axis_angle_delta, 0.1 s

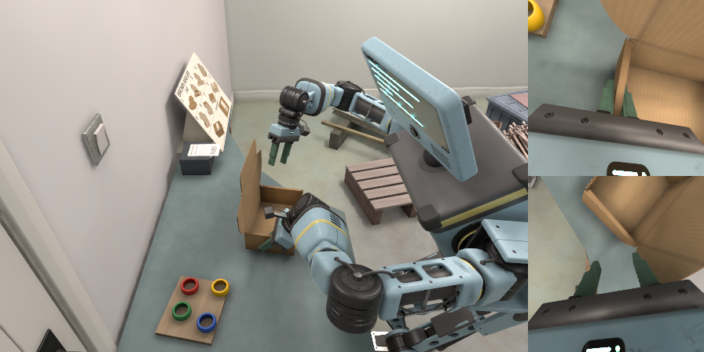R 528 -256 134, 25 31 -92, 63 67 40, 54. L 574 14 28, 61 -12 -78, -18 -98 0, 9. Base. Camera 553 731 864, 2 -78 -63, -100 0 -2

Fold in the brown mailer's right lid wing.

right position: 0.8 -1.3 0.5; rotation: 0.74 0.51 -0.44 9.0
left position: 0.1 0.1 -0.2; rotation: -0.07 -0.99 -0.14 0.7; gripper: 0.0
base: 0.0 0.0 0.0
